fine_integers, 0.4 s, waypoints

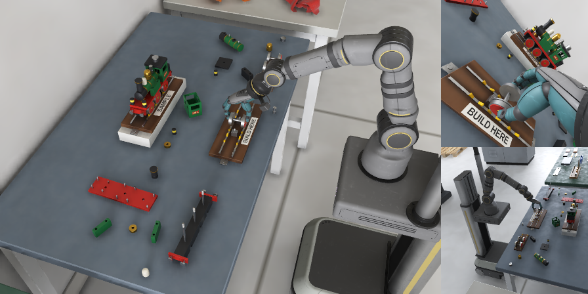R 521 12 89, 0 -1 -100, 100 0 0, 46, tips 13 9 105, 20 67 105, 6 67 105. Base. Camera 254 996 1061, 21 -64 -74, -95 -30 -1
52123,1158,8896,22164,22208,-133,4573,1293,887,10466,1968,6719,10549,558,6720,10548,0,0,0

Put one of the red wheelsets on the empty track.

52481,4632,6496,22205,22204,11,3079,1385,2990,10143,1871,5583,10412,531,5583,10302,6,-2,0
